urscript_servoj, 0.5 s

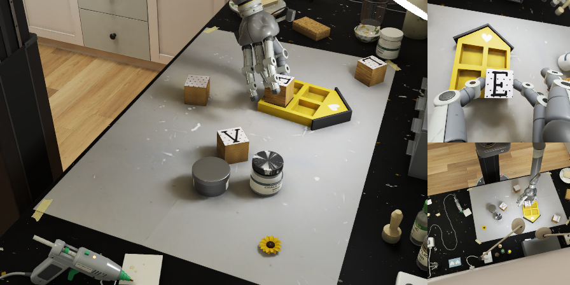R joints -52 65 -13 106 97 -25 58, 565 231 79, 51 -27 -82, -18 -96 20, 53, tips 0 -39 176, 30 95 176, 0 37 178, -30 95 176. Torso joints 922. Base. Camera 762 -943 782, -23 76 -61, 95 31 2
servoj([-0.9053, 1.1267, -0.2330, 1.8503, 1.6946, -0.4357, 1.0124])
rq_move(167)
set_thumb([0.000, -0.039, 0.176])
set_index([0.030, 0.095, 0.176])
set_middle([0.000, 0.037, 0.178])
set_ring([-0.030, 0.095, 0.176])
set_torso([0.922])
set_base([0.000, 0.000, 0.0000])

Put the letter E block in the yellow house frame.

servoj([-0.8571, 1.1295, -0.2355, 1.8531, 1.5406, -0.3380, 1.0919])
rq_move(192)
set_thumb([0.000, -0.031, 0.175])
set_middle([0.000, 0.025, 0.176])
set_ring([-0.030, 0.094, 0.176])
set_base([0.000, 0.000, -0.0001])
